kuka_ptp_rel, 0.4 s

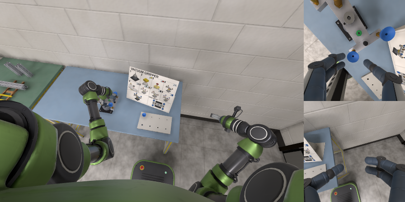R joints 35 -12 137 52 -102 75, 443 -329 332, 59 -13 -80, -20 -98 1, 44, tips 0 -31 129, 12 30 131, -12 30 131. L joints 31 8 99 37 -92 114, 500 398 193, -1 2 -100, 75 -66 -2, 43, tips 0 30 145, 12 -29 146, -12 -29 146. Torso joints 828. Base. Camera 100 13 969, 51 9 -85, 18 -98 0

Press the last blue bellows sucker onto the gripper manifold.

R: PTP_REL {A1 -0.09, A2 0.02, A3 -0.01, A4 -0.06, A5 0.04, A6 0.05}
R: GRIP(43.7)
L: PTP_REL {A1 -8.56, A2 -8.75, A3 7.02, A4 1.98, A5 9.77, A6 -7.25}
L: GRIP(43.8)
